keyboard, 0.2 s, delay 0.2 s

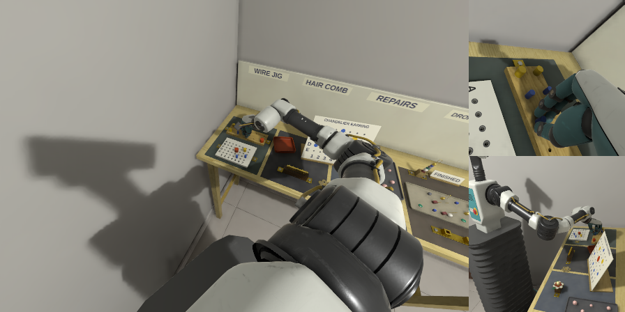R 70 555 598, -4 99 13, -31 -14 94, 3, tips 15 36 125, 24 54 126, 6 54 126, -10 40 66, -22 39 60. Base. Head -40 49. Camera 1436, 2 77 63, 100 -2 0

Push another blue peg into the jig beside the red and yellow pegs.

> r4 x3 thumb 1 3 -1 index 0 -2 0 middle 0 -2 -1 ring 0 0 -2 little 1 0 -1
